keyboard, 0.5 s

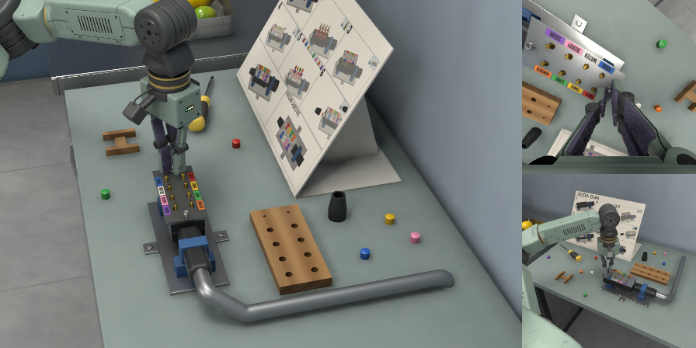R -135 818 1134, 0 100 1, -72 -1 70, 8. Camera 905, 0 60 80, 100 0 0

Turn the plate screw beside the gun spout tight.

> a4 w3 q37 z15
